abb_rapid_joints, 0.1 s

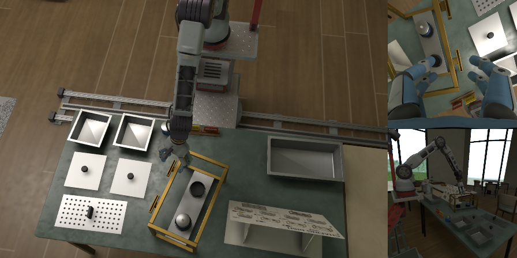R joints 5 44 101 -13 21 124, 743 -74 265, 23 -10 -97, -46 -89 -1, 65, tips 19 -40 147, 18 41 146, -18 41 146, -18 -40 146. Torso joints 621. Base. Camera 1267 83 1607, -45 -7 -89, -14 99 0
MoveAbsJ [4.8,44.4,101.0,-13.1,21.3,124.1], vmax, fine, tool0;
g_MoveTo 65.2;
Set_thumb [18.7,-40.5,146.6];
Set_index [18.4,40.7,146.5];
Set_middle [-18.4,40.7,146.5];
Set_ring [-18.4,-40.4,146.4];
Set_torso [620.8];
Set_base [0.0,0.0,0.0];

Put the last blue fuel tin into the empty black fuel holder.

MoveAbsJ [6.5,41.7,110.3,-14.9,16.2,131.3], vmax, fine, tool0;
g_MoveTo 66.0;
Set_thumb [18.7,-40.7,146.6];
Set_index [18.4,41.4,146.5];
Set_middle [-18.4,41.4,146.5];
Set_ring [-18.4,-41.5,146.5];
Set_base [0.0,0.1,0.0];
